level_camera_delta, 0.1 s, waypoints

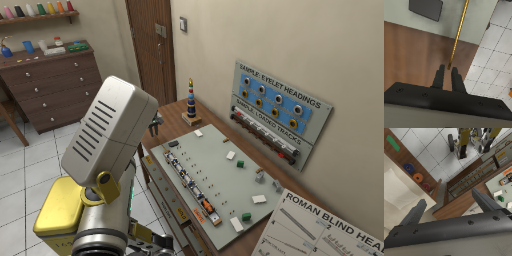R 3 547 68, 0 100 0, -11 0 99, 110. L -231 807 925, 0 100 0, -85 0 -53, 18. Base. Camera 862, -1 64 77, 100 1 0

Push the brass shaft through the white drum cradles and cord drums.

R500499500 L500500500500501500482 B500500500
